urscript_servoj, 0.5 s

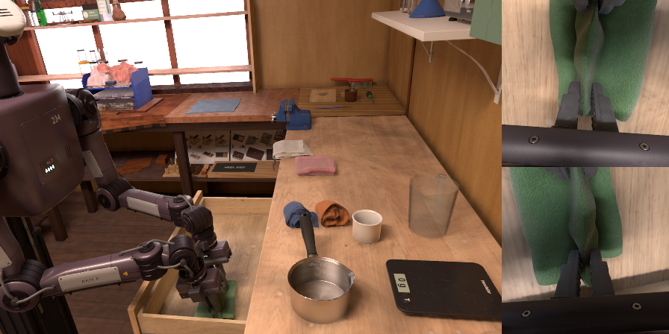R joints 4 -2 -19 90 -2 -78 -68, 501 -61 761, 25 11 -96, 97 -3 25, 10. L joints 8 0 -23 87 -20 -78 -49, 503 29 764, 24 -13 -96, -97 2 -25, 12. Torso joints 753. Base. Camera 746 -791 1514, -14 90 -42, 99 12 -7
servoj([0.0653, -0.0430, -0.3333, 1.5680, -0.0341, -1.3682, -1.1914]) # right
rq_move(233) # right
servoj([0.1456, -0.0059, -0.3962, 1.5114, -0.3499, -1.3596, -0.8582]) # left
rq_move(228) # left
set_torso([0.753])
set_base([0.000, 0.000, 0.0000])

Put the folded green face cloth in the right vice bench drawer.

servoj([0.0416, -0.0031, -0.3599, 1.6964, -0.0317, -1.3909, -1.1779]) # right
rq_move(242) # right
servoj([0.1285, 0.0177, -0.4127, 1.6282, -0.3513, -1.3824, -0.8399]) # left
rq_move(240) # left
set_base([0.000, 0.000, -0.0001])
